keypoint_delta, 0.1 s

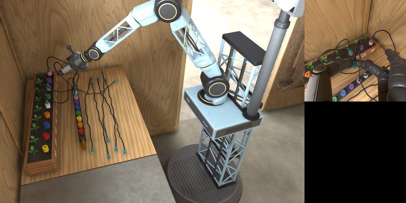R -495 942 1345, -79 59 19, 31 10 95, 4, tips 0 -17 158, 30 94 176, 0 10 160, -30 94 176. Base. Camera 2073, 1 66 75, 100 -2 0

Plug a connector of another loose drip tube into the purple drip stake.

R468530527481465503476464495t500525483i500500500m500462468r500500500 B500500500
